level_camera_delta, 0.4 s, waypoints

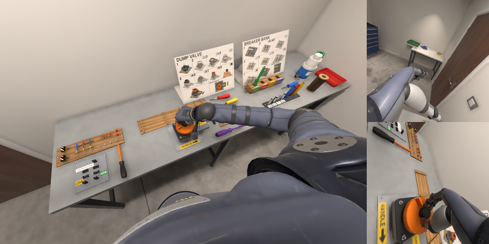R 7 618 392, 9 96 25, -93 0 36, 26, tips 16 25 124, 24 66 125, 6 65 125, -10 43 56, -22 41 51. L -506 150 99, -65 54 53, 63 0 78, 96, tips 15 12 123, 21 -106 124, 4 -106 125, -13 -107 122, -28 -104 102. Base. Head -22 57. Camera 1613, 0 84 54, 100 0 0

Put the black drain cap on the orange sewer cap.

R499501500500564500485t502517495i499493498m500493497r500500500l500500500 L500500500500500500500 B500500500 E501499
